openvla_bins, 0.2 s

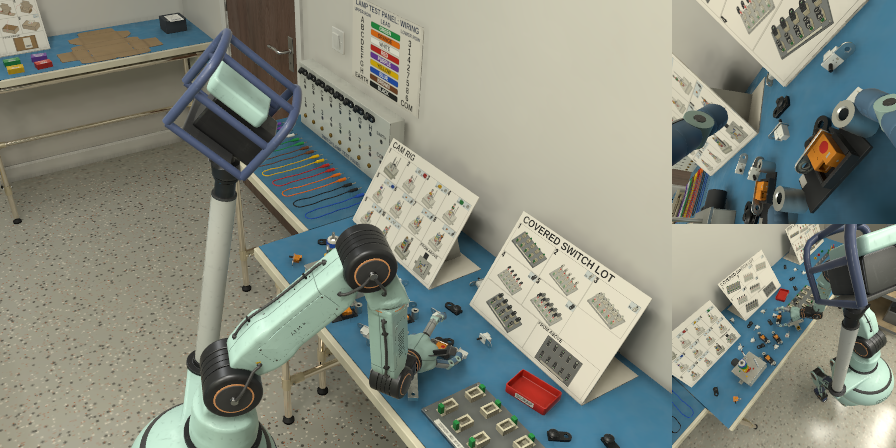R 251 278 1754, 52 -23 82, -15 92 35, 109, tips 0 -54 148, 60 28 148, -60 28 148. Base. Camera 1284, -1 -83 -55

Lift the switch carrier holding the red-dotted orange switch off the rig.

128 139 135 128 128 128 169 128 128 128 128 128 128 128 128 128 128 128 128
